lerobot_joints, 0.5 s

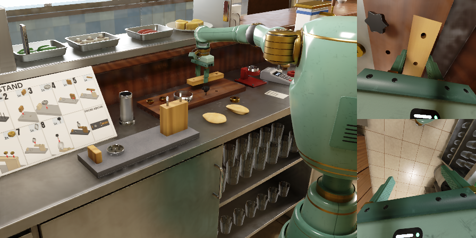R joints 3 137 5 126 154 -78 63, 336 -340 1183, 0 0 -100, 22 98 0, 110. L joints 90 8 100 54 60 96 48, 517 546 969, 0 -1 -100, 66 75 0, 45. Torso joints 380. Base. Camera -1147 356 1557, 89 16 -43, 18 -98 1
{"right_j1.pos": 3.5, "right_j2.pos": 137.2, "right_j3.pos": 4.6, "right_j4.pos": 125.6, "right_j5.pos": 154.1, "right_j6.pos": -78.1, "right_j7.pos": 63.5, "right_grip.pos": 100, "left_j1.pos": 89.9, "left_j2.pos": 7.7, "left_j3.pos": 99.7, "left_j4.pos": 53.5, "left_j5.pos": 60.2, "left_j6.pos": 95.8, "left_j7.pos": 48.2, "left_grip.pos": 41, "t1.pos": 380.4, "forward.pos": 0.0, "left.pos": 0.0, "turn_left.pos": 0.0}

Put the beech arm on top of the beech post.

{"right_j1.pos": 3.6, "right_j2.pos": 137.2, "right_j3.pos": 4.6, "right_j4.pos": 125.5, "right_j5.pos": 154.2, "right_j6.pos": -78.2, "right_j7.pos": 63.5, "right_grip.pos": 100, "left_j1.pos": 92.8, "left_j2.pos": 7.5, "left_j3.pos": 100.6, "left_j4.pos": 54.5, "left_j5.pos": 56.8, "left_j6.pos": 96.8, "left_j7.pos": 47.6, "left_grip.pos": 28, "t1.pos": 380.0, "forward.pos": 0.1, "left.pos": 0.0, "turn_left.pos": 0.0}
